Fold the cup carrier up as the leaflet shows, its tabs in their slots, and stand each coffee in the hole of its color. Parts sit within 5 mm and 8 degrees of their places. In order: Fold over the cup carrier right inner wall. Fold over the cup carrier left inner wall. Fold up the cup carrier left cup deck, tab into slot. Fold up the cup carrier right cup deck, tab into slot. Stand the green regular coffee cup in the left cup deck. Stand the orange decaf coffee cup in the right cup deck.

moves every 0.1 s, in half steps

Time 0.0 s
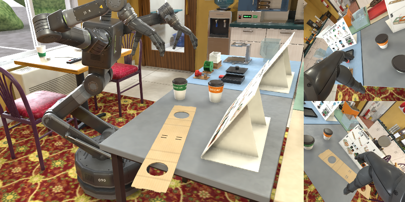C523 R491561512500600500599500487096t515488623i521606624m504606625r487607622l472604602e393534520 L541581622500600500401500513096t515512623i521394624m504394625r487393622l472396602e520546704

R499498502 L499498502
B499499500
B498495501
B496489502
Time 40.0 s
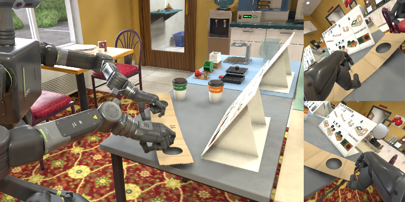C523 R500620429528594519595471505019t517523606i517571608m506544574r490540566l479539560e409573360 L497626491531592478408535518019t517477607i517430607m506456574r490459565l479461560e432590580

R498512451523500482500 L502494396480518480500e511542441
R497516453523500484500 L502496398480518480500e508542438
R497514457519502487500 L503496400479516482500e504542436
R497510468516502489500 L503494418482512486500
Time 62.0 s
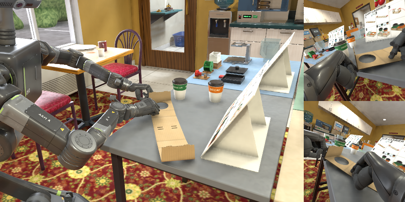C523 R495636531540573556577440522000t521544581i517547624m506543575r490540566l478539560e435614422 L492638565548581467412545483000t521456580i518455623m506457575r490460566l477461560e384589618

R497510501e498502505 L500490491
R498510499e498502505 L499488493
R500516500e497504507 L499486493
Ri500501500e495506506 L498480490i499498501
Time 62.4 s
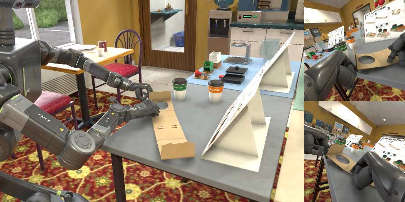C523 R495638531541572556577440522000t521544581i517547624m506543575r490540566l478539560e434614423 L492637564548581467412545483000t521456580i518455623m506457575r490460566l477461560e384589618

L499472487i499497501
R498510499i500502501 L500460480
Ri500501501 L502454475i499497501
Ri499503501 L502448466i499496501
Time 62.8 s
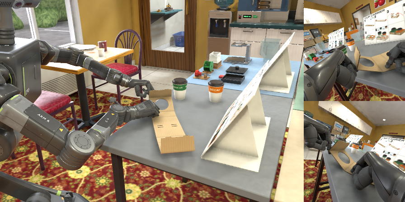C523 R495639531541572556576440522000t521544581i517548625m506543575r490540566l478539560e434615423 L492631561548581467412545483000t521456580i517454624m506457575r490460566l477461560e385586618

R500508500i500501500 L503450458
Ri500499500 L503454449
L505460443i499496501
Ri499501500 L504470441
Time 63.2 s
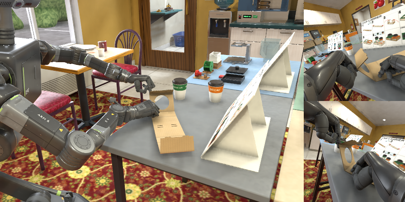C523 R495639531541572556576439522000t521544581i517549625m506543575r490540566l478539560e434615423 L493622552548581467412545483000t521456580i517453624m506457575r490460566l477461560e390586617

Ri500499500 L504478441
L504486447e537512481
L504492451i499496501e534510482
Ri500498499 L502496466
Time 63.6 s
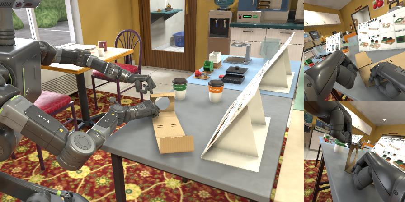C523 R495639531541572556576439522000t521544581i517549625m506543575r490540566l478539560e434615423 L493619542548581467412545483000t521456580i517452625m506457575r490460566l477461560e397588613

L501498478
Ri500497499
Ri500496499 L501498498i499496501
Ri501495498 L499498517
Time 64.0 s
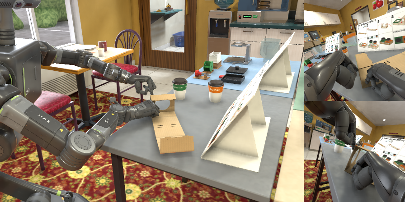C523 R495639531541572556576439522000t521544581i517549625m506543575r490540566l478539560e434615423 L494619539548581467412545483000t521456580i517452625m506457575r490460566l477461560e399589612

Ri500497499 L497500536
L494506552
L493512560i499496501
L495520561i499496501
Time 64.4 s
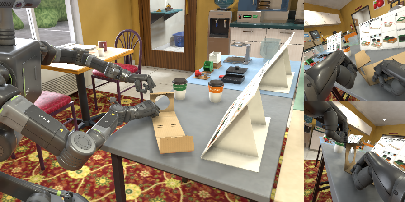C523 R495639531541572556576439522000t521544581i517548625m506543575r490540566l478539560e434615423 L493620548548581467412545483000t521456580i517451625m506457575r490460566l477461560e393586616

R499506497 L495526557
R501490494i500497499 L495526546i500498500
R500472485497504501500 L495522531i500501500
R502462455491510505500e519466467 L496526518
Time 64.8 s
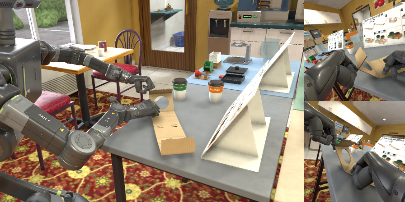C523 R495638531540572556577440522000t521544581i517547624m506543575r490540566l478539560e435614422 L492625557548581467412545483000t521456580i517452625m506457575r490460566l477461560e387585618

R504464423486514507500i500501500e520456445 L497532507
R507470400483518510500e516452435 L498532499
R507476396482520512500e509458436 L499528497
R509484397482520512500e503466440 L500516496
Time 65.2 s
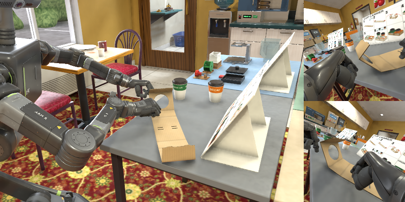C523 R496631513542580543583447519000t521544581i518545624m506543575r490540566l478539560e438605410 L492632559548581467412545483000t521456580i517452625m506457575r490460566l477461560e386588618

R511494396485522509500i500502501e496474441 L498506499
R513502396487522505500
R513506401487522505500
R510512419489516504500i499502500
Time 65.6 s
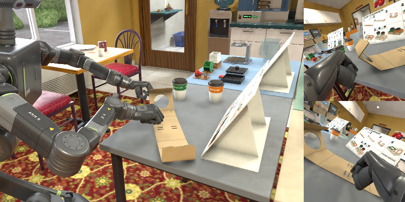C523 R499631495543585530587452512000t521544581i518547624m506543575r490540566l478539560e436602399 L492633559548581467412545483000t521456580i517452625m506457575r490460566l477461560e386589617

R506516442494512504500
R504524467e490502487
R502526486498504499500i500502501e495504498
R500528496i500502501
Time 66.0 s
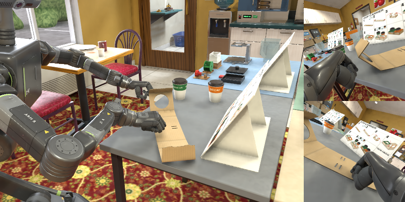C523 R500636485543587523588454508000t521544581i518546624m506543575r490540566l478539560e434602395 L492633559548581467412545483000t521456580i517452625m506457575r490460566l477461560e386588617

R498524499
R498516499
L499498497
hold
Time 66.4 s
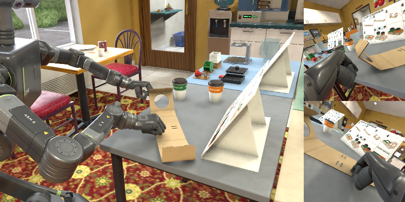C523 R500638485544586523588453507000t521544581i517548625m506543575r490540566l478539560e433603396 L492633559548581467412545483000t521456580i517452625m506457575r490460566l477461560e386589617

hold
Ri499499500
hold
R499510497
L500498500
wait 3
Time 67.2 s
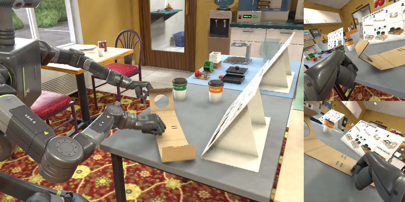C523 R500638485545586523588453507000t521544581i517548624m506543575r490540566l478539560e433603396 L492633559548581467412545483000t521456580i517452625m506457575r490460566l477461560e386589617

Ri500501500 L501506483500498500500
L502514466
L502518446e526526481
Ri499502501 L503516440
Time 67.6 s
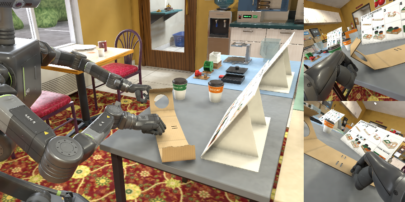C523 R500638485544586523588453507000t521544581i517547624m506543575r490540566l478539560e433603396 L493636552548581467412545482000t521456580i517452625m506457575r490460566l477461560e389592615

L504510436
L503508440
Ri499501500 L503502449
R499510497 L503498460
